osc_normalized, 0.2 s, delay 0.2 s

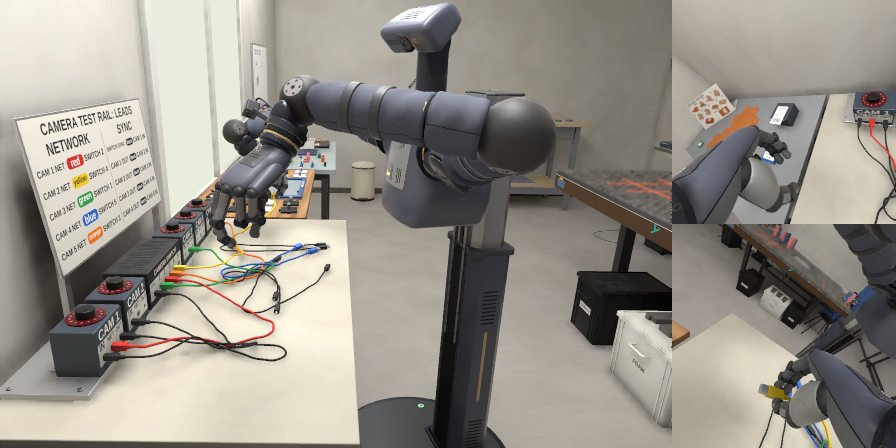R 372 -418 156, -1 -7 -100, -98 22 0, 10, tips 16 34 124, 24 59 125, 7 59 126, -10 42 58, -21 41 53. L 497 361 298, 4 -6 -100, -82 -58 0, 34, tips 15 -23 124, 24 -71 125, 7 -72 125, -10 -40 66, -22 -39 60. Base. Camera 518 1077 544, -22 -93 -31, -97 22 1

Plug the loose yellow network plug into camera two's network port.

[0.004, 0.006, -0.005, 0.000, 0.000, 0.000, 1.00, 0.000, 0.000, 0.000, -0.006, -0.007, -0.002, 0.000, 0.000, 0.000, 0.001, 0.006, -0.008, 0.000, 0.000, -0.010, -0.004, 0.005, 0.002, 0.000, 0.000, 0.000, 0.30, 0.000, 0.000, 0.000, 0.000, 0.000, 0.000, 0.000, 0.000, 0.000, 0.000, 0.000, 0.000, 0.000, 0.000, 0.000, 0.000, 0.000, 0.123]
